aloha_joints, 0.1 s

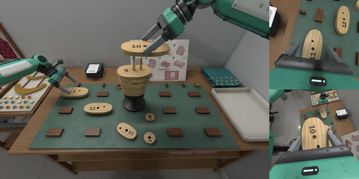R joints 109 41 -84 101 -52 64 -29, 550 -39 1221, 1 71 -70, 100 0 1, 93. L joints 87 52 -103 60 132 -74 91, 695 403 884, -1 -57 -82, -100 -4 4, 101. Torso joints 603. Base. Head 0 44. Camera 138 1 1397, 72 0 -70, 0 -100 0
[1.525, 0.902, -1.799, 1.053, 2.307, -1.295, 1.595, 0.92, 1.903, 0.718, -1.465, 1.771, -0.902, 1.113, -0.503, 0.85, 0.603, 0.000, 0.000, 0.000, 0.003, 0.766]

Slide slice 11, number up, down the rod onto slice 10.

[1.513, 0.898, -1.797, 1.044, 2.307, -1.291, 1.587, 0.92, 1.900, 0.702, -1.464, 1.747, -0.902, 1.117, -0.511, 0.76, 0.603, 0.000, 0.000, 0.000, 0.006, 0.767]
